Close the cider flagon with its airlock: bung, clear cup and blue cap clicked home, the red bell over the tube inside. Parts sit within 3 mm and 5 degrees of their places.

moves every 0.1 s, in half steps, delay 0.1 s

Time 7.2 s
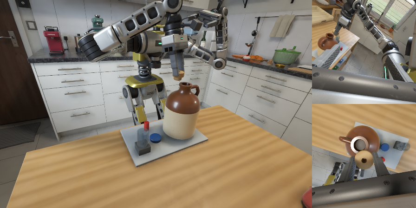C527 R524534378522596486445501416039e448515383 L552487456426527439433476570110e614541497

R526502491e516478499
R530504491
R528506491
R522506493
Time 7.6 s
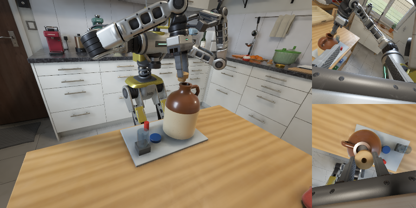C527 R529534376522597486445501416039e452513382 L552487456426527439433476570110e614541496

R512510495
R506514498
R502518500
R500518500
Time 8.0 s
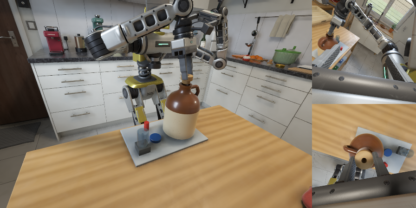C527 R532536375522597486445501416039e454514382 L552487456426527439433476570110e614541496

hold
R500504500
hold
hold
R500504500
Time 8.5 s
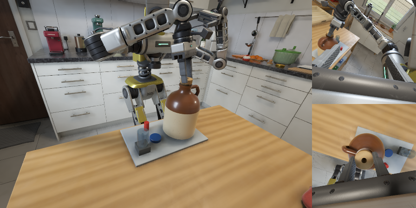C527 R532539375522596486445501416039e453515382 L552487456426527439433476570110e614541496

R500508500
R500514500500500502500
R500516500
R500524500
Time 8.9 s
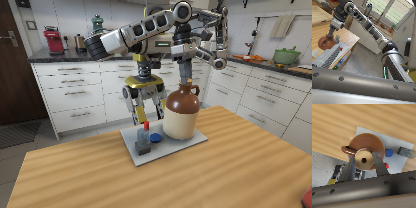C527 R532540375522597486445501416039e453515382 L552487456426527439433476570110e614541496

R500532498502500504500
R500536498
R500540498
R500542498504500506500
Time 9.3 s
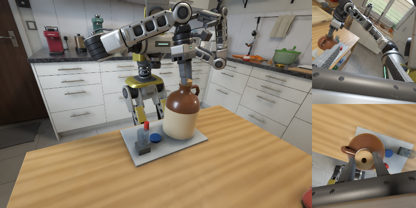C527 R532540375522596486445500416039e453516382 L552487456426527439433476571110e614541496

R500540500504500506500
R500528500
R500516500502500504500
R500506500502500502500
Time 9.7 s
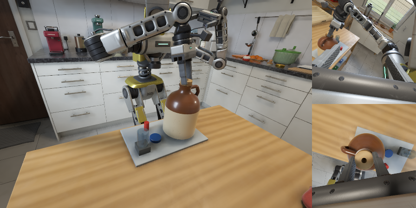C527 R532540375522596485445500416039e453516382 L552487456426527439433476570110e614541496

R500498500
R500496500
hold
hold
R500500500500500500500
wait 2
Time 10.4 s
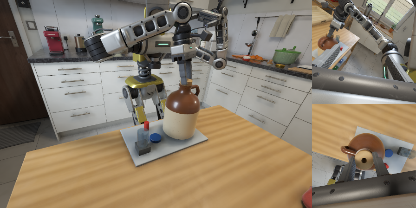C527 R532540375522596486445500416039e453516382 L552487456426527439433476570110e614541496

hold
R500500500500500500520
hold
hold
hold
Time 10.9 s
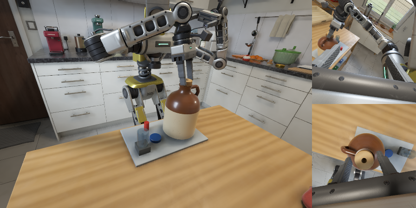C527 R532540375522596486445500416059e453516382 L552487456426527439433476570110e614541496

R498494500
R492476502
R480464497500504500494
R461472482500510498500
R442486464498514498500
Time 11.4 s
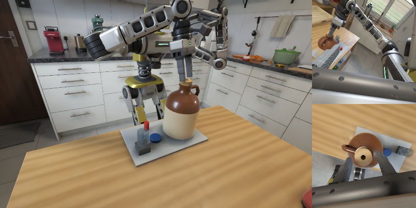C527 R530536375522596485444500417053e452514382 L552487456426527439433476570110e614541496

R426494449496518496500
R417500441496522494500
R413508440496524494500
R415518442496526496500
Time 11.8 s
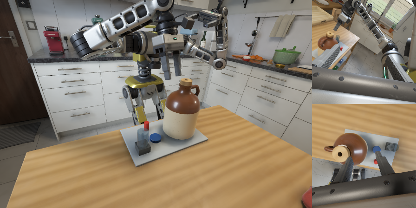C527 R515534365523595480434500425053e439514385 L552487456426527439433476570110e614541496

R422536443494528496500
R430556449494530496500
R442574460492530494500
R459588472492530496500
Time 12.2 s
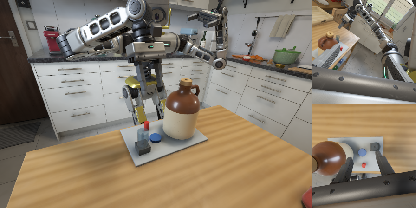C527 R498541353521594472420500440053e424518391 L552487456426527439433476570110e614541496

R475596481494528496500
R488594489494524496500
R496578496494518498500
R498556500496512498500
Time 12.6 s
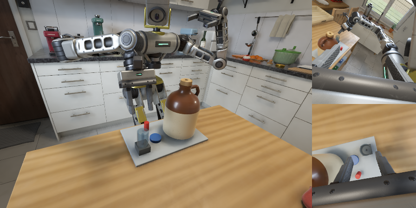C527 R492561349518591463409500457053e416521396 L552487456426527439433476570110e614541496

R500532500
R500516500500504500500
hold
R500502500
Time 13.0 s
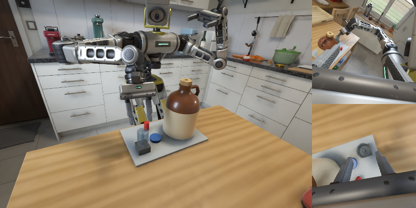C527 R492569349516591461407500463053e416523396 L552487456426527439433476570110e614541496

hold
hold
hold
R504514494
R505530486
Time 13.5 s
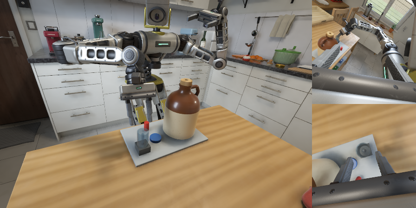C527 R492570348516591461407500464053e416523396 L552487456426527439433476570110e614541496

R507546480
R509550476
R507542482
R505526488
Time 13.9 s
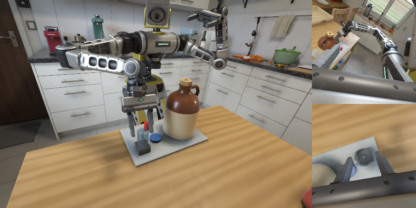C527 R494579344515591461407500463053e419526395 L552487456426527439433476570110e614541496

hold
R500504498
R500500500
Re500490498
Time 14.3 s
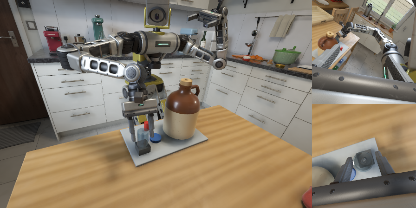C527 R494582343516591461407500463053e420527394 L552487456426527439433476570110e614541496

hold
hold
hold
R500500500500498500460
R500500500500498500460
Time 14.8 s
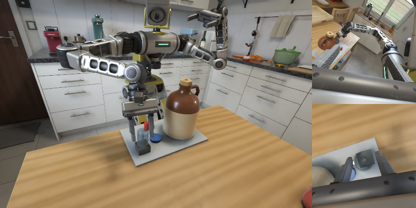C527 R494582343516591461407500463053e420526394 L552487456426527439433476570110e614541496

R500500500500500500460
R500500500500500500490
R500498500500500500490
R500480500500500500490
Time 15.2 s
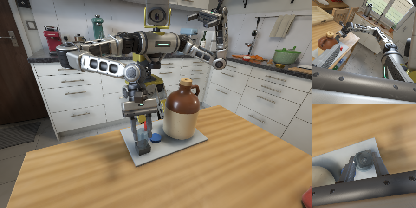C527 R494581343516591461407500463039e420526394 L552487456426527439433476570110e614541496

R500460500
R504444504
R508434510500498500500
R519422523500492500500
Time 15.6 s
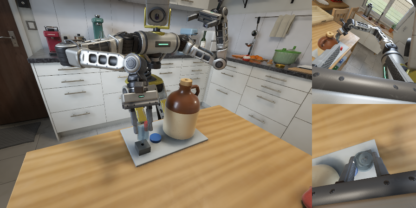C527 R495572344516591461407500463039e419525394 L552487456426527439433476570110e614541496

R530414537500488500500
R538410546500488500500
R540410550500488500500
R542414554500486500500
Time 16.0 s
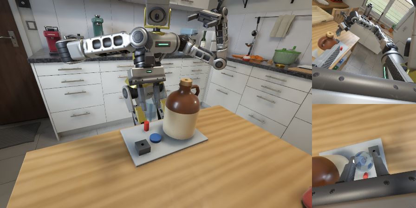C527 R501554352519590462410500455039e422521392 L552487456426527439433476570110e614541496

R544418556500486500500
R549422560502486502500
R551426564502486500500
R555430566500486500500
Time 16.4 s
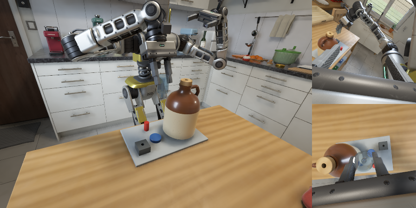C527 R511536364523591464416500446039e431517387 L552487456426527439433476570110e614541496

R553436566500488500500e557452486
R549448560500490500500e544444492
R536462549500492500500e532450499
R523478529502494500500e518466501
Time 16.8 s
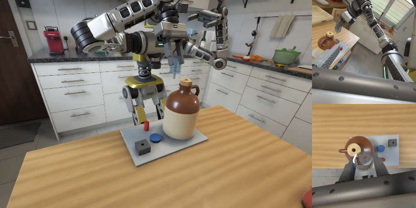C527 R521524378525591466421500439039e443508384 L552487456426527439433476570110e614541496

R513490513
hold
R502500502
R500500500
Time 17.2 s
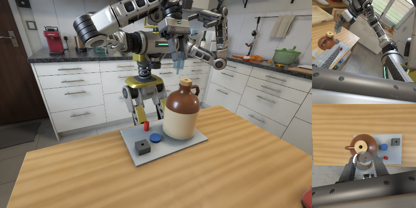C527 R524522381526591467422500438039e446503384 L552487456426527439433476570110e614541496

hold
hold
R508500494
R515500487
R525502481498498500500
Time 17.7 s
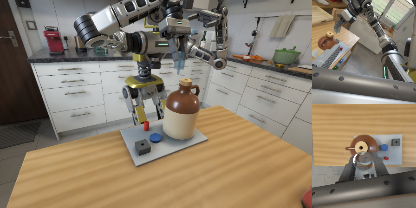C527 R525522380526591467422500438039e447503384 L552487456426527439433476570110e614541496

R531504479
R529504481
R521504485
R512506492
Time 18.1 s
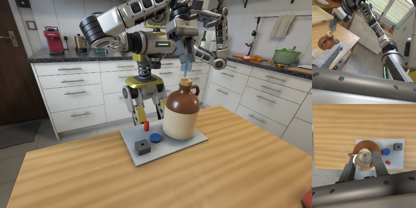C527 R531522376526591467422500437039e451503383 L552487456426527439433476570110e614541496

R506508496
R502508498
R500510500
R500514500
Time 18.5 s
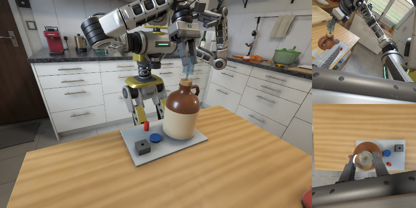C527 R532524375526590467422500437039e452504383 L552487456426527439433476570110e614541496

R500516500
R500510500
R500504500
hold
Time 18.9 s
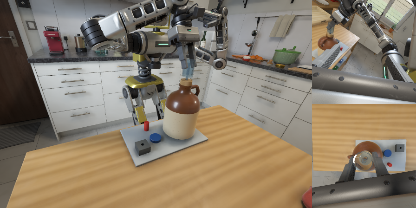C527 R532527375526590467422500437039e452505383 L552487456426527439433476570110e614541496

hold
R500510500
R500522500
R500526500
R500524500502500502500
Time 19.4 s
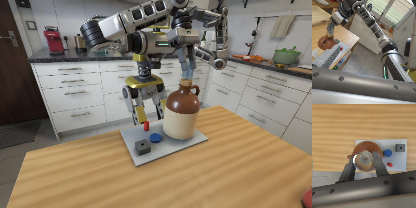C527 R532529375526590467422500437039e451506383 L552487456426527439433476570110e614541496

R500528498
R500538498504500504500
R500546498
R502550498506500506500
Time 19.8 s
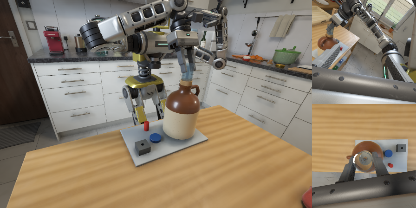C527 R532530375527590466422500437039e451507383 L552487456426527439433476571110e614541496

R502550498
R502548498
R500534498504500504500
R500520498
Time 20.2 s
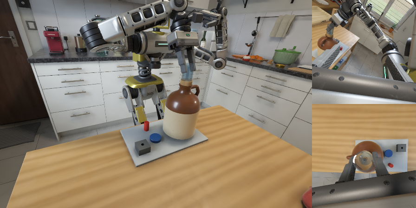C527 R532530375527590466422500438039e451508383 L552487456426527439433476571110e614541496

R500506500502500502500
R500496500
hold
R498494500
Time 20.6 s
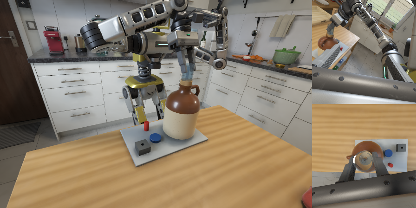C527 R532530375527590467422500438039e451507383 L552487456426527439433476570110e614541496

hold
hold
R500500500500500500500
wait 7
R500500500500500500517
hold
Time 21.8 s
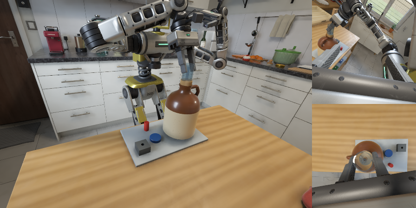C527 R532530375527590467422500438039e451507383 L552487456426527439433476570110e614541496

hold
hold
R496498504
R487492517
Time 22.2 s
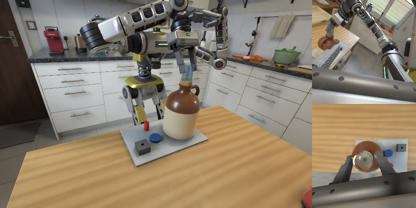C527 R532530375527590467422500438056e451507383 L552487456426527439433476570110e614541496

R473486527500500502480
R457490530500502502500
R443504522502506502500
R428530505502510502500
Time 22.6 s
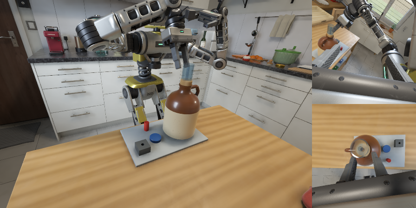C527 R525528380526591466421499438036e448507383 L552487456426527439433476570110e614541496

R426556493502514502500
R429576489502516502500
R436588491504516502500
R444594490504516502500
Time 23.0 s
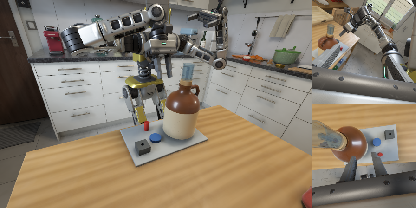C527 R510541379521591465415500447036e432512387 L552487456426527439433476570110e614541496

R450596490504516502500
R454600492504516502500
R458598494502514502500
R466582495502512502500
